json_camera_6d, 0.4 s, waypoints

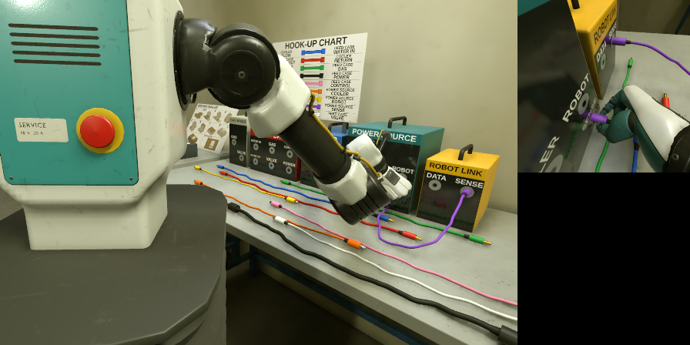R 436 83 935, 27 61 75, 71 40 -58, 3, tips 13 35 123, 15 61 126, 7 45 63, -10 43 56, -22 42 51. Base. Camera 377, 3 -96 -28
{"arm": {"position": [0.436, 0.083, 0.935], "rotation": [0.653, -0.685, 0.323, 0.709, 0.402, -0.579], "gripper": 0.003, "thumb": [0.013, 0.035, 0.123], "index": [0.015, 0.061, 0.126], "middle": [0.007, 0.045, 0.063], "ring": [-0.010, 0.043, 0.056], "little": [-0.022, 0.042, 0.051]}, "base": [0.000, 0.000, 0.000]}

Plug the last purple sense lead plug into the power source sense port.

{"arm": {"position": [0.434, 0.086, 0.932], "rotation": [0.643, -0.697, 0.318, 0.717, 0.401, -0.571], "gripper": 0.007, "thumb": [0.014, 0.032, 0.124], "index": [0.015, 0.064, 0.126], "middle": [0.007, 0.045, 0.063], "ring": [-0.010, 0.043, 0.056], "little": [-0.021, 0.041, 0.051]}, "base": [0.001, -0.001, 0.002]}
